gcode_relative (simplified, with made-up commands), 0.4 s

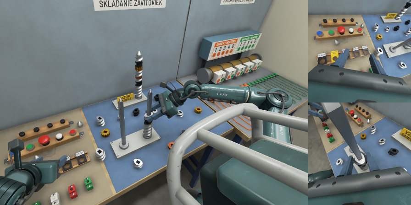R 497 -80 152, 28 71 -64, 93 -37 0, 38. L 451 297 145, 70 -28 -66, -37 -93 0, 62. Base. Camera 61 175 651, 65 -41 -64, -48 -87 7

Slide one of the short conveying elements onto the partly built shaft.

T1 G91 G1 X0.0 Y0.0 Z0.0 A0.0 B0.2 C-0.1 S62.4
